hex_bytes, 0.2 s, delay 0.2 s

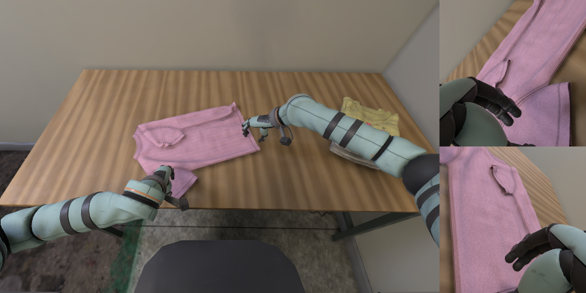R 119 552 411, -5 100 2, -88 -5 47, 39, tips 13 13 105, 18 65 105, 3 65 105. L -146 553 233, 0 100 4, 7 4 -100, 34, tips 13 -16 105, 18 -63 105, 3 -63 105. Base. Head 0 52. Camera 616, 0 83 56, 100 0 0

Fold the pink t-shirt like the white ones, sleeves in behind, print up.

8007F67FE7F77FF80084B8008008008008008008008008008098057FD8067F980093D8008008008008008008008008007FF7FC7FF800800
